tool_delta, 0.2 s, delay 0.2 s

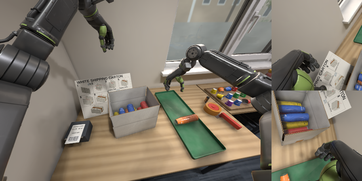R 235 334 439, 28 95 -15, -78 32 54, 66, tips 14 6 124, 21 87 125, 4 87 125, -12 88 122, -28 90 109. L -143 114 498, -1 100 -5, -28 -5 -96, 46, tips 15 -16 124, 21 -77 125, 4 -77 125, -13 -78 122, -27 -80 109. Base. Head -5 38. Camera 617, 0 62 79, 100 0 0

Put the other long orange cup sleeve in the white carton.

R476455582496514537501t500500500i500500500m500500500r500500500l500499500 L500500500500500500501t500500500i500499500m500500501r500500500l500500500 E500500
